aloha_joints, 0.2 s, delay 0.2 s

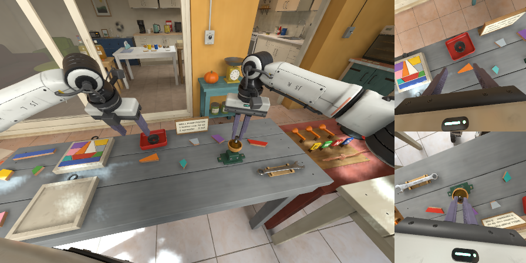R joints 92 10 -83 63 -92 97 -124, 555 -51 143, 0 0 -100, 5 100 0, 16. L joints 75 69 -61 120 -105 97 60, 461 333 168, 33 8 -94, 22 -98 -1, 80. Torso joints 388. Base. Head 13 42. Camera 152 19 504, 73 17 -67, 23 -97 0
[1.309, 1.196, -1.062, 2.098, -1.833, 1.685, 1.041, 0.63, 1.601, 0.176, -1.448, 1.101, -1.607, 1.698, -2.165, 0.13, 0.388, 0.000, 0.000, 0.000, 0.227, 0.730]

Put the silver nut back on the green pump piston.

[1.310, 1.195, -1.062, 2.098, -1.833, 1.686, 1.041, 0.63, 1.586, 0.172, -1.455, 1.091, -1.612, 1.688, -2.163, 0.08, 0.388, 0.000, 0.000, 0.000, 0.226, 0.729]
